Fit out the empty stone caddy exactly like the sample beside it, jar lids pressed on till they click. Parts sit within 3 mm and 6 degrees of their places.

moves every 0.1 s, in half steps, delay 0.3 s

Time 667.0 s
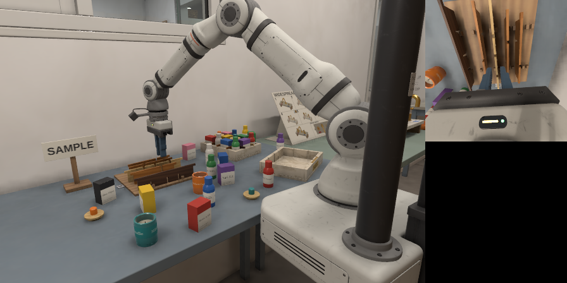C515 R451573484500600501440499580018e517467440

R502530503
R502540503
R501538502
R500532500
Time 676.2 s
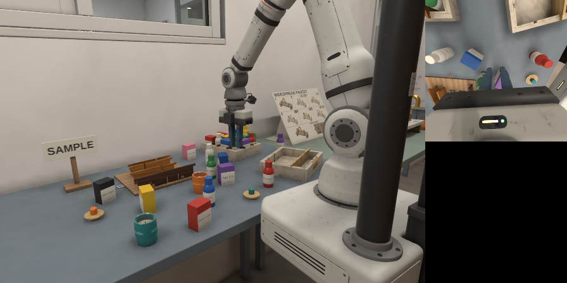C515 R515565477501600501573500431018e557441427

R391502489501508502500
R393502490498508501500
R393502490498510501500
R392502491501510502500
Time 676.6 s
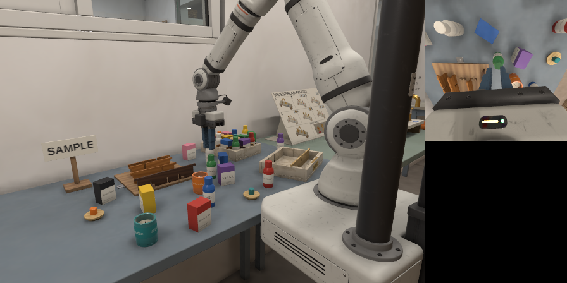C515 R491565475500600501568500427018e544446430

R392500488501508502500
R395502489500506500500
R408516490498506501500
R425528492499504503500
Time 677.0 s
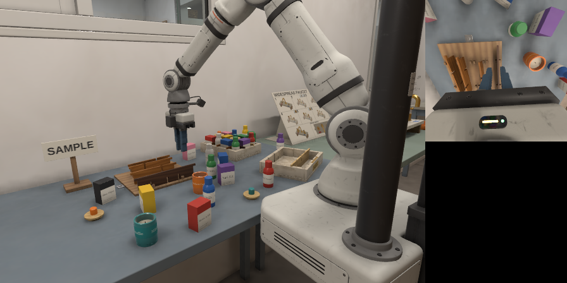C515 R465565472500600501562500422018e527455432

R457532495
R486530499
R500518500
hold
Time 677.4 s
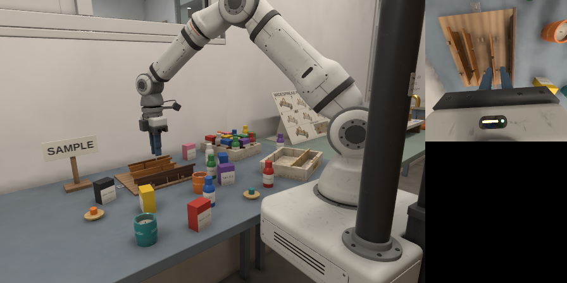C515 R447568471500600500560500420018e518463433

R500500500
hold
R501504502
R503516501
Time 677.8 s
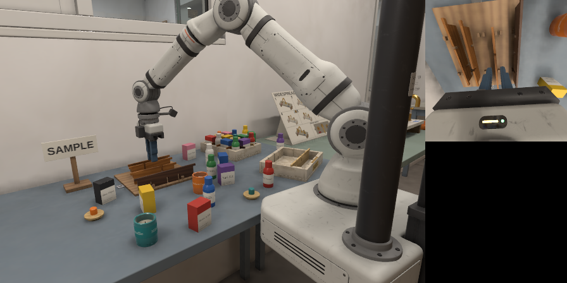C515 R445572470499600500560501420018e515465434

R503530501
R501538502
R500538500
R500532500
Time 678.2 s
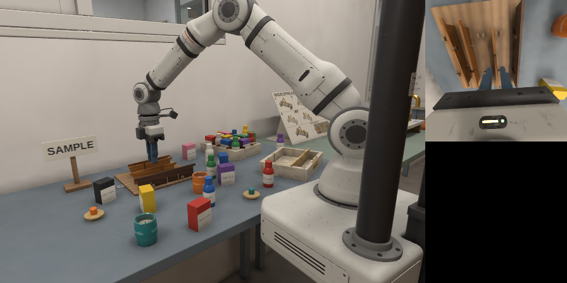C515 R446576471499600500560500420018e514467434

R500524500500500500482
R500516500
hold
R500500500
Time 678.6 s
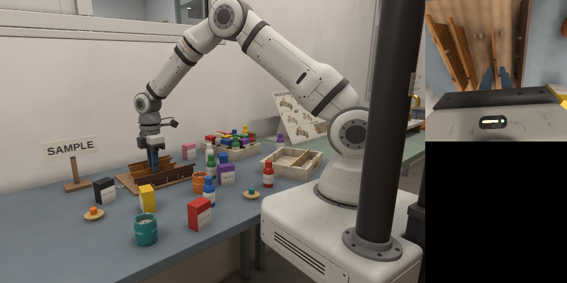C515 R446583471499600500560500420018e512470436

hold
hold
hold
hold
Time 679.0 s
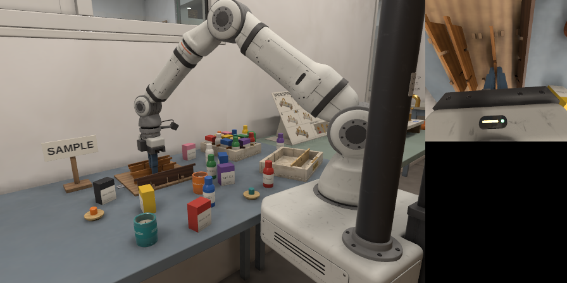C515 R446584471499600500560500420004e511470436

R500478500
R502454499
R514430501502492499500
R529418501502484499500
R553420503499472498500
R574434507501460497500
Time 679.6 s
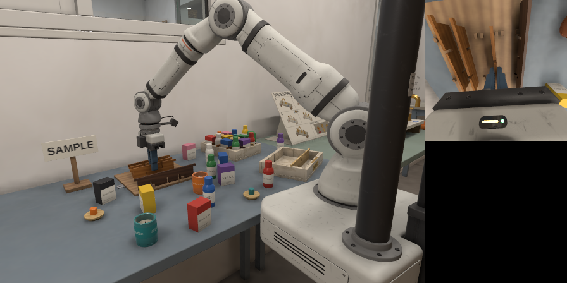C515 R446577471499600500560501420004e515466434

R590454509502454499500
R598472508502452499500
R603488508501452497500
R604496510501452497500
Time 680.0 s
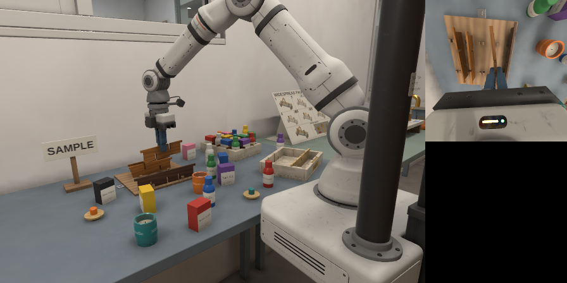C515 R459562472500600501578501437004e529454431

R604500510501452497500
R606500509502452499500
R604498510502452499500
R603498508503454498500
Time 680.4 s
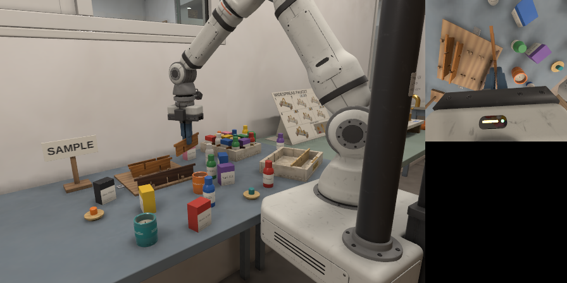C515 R478560474500600502594501465004e540447429

R601500509503454498500
R603500508502452499500
R604498510502452499500
R604498510502452499500
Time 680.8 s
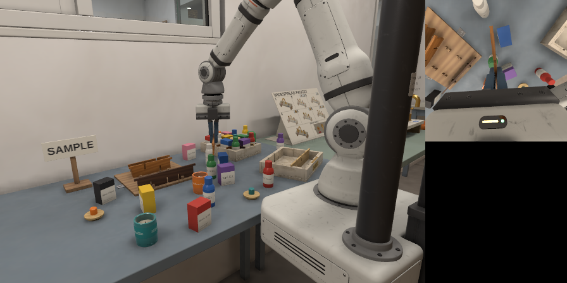C515 R504560476499600504600501505004e556440424

R603498508502452499500
R602500511502452499500
R602500511502454499500
R604500510503454501500
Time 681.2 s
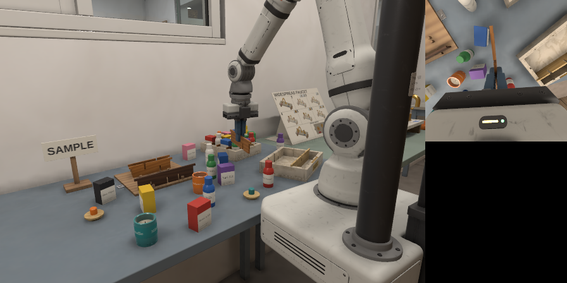C515 R527560477497600505592501540004e568437419

R603504508503454501500
R598514508502456499500
R582530509502468499500
R561544508499482498500
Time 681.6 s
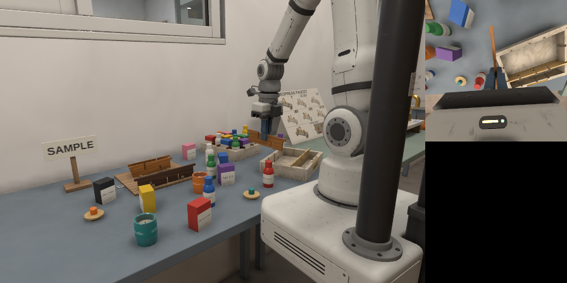C515 R549560479494600505572500570004e575436415

R534544505499492498500
R511534503
R502518499
hold
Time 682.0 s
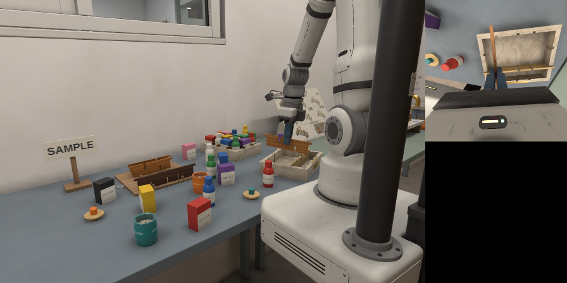C515 R564566480493600505557500582004e577436419

hold
hold
R498502501
R498504501
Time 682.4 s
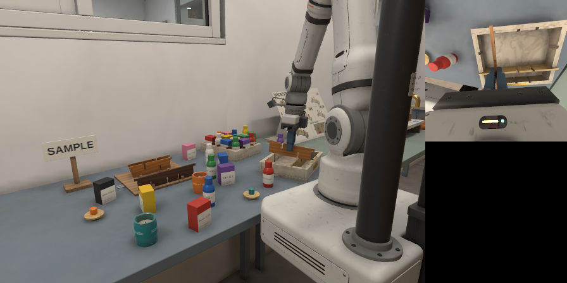C515 R566570481494600504556500583004e576437424

R497506502
R497508502
R495510503
R495510503
R497510502
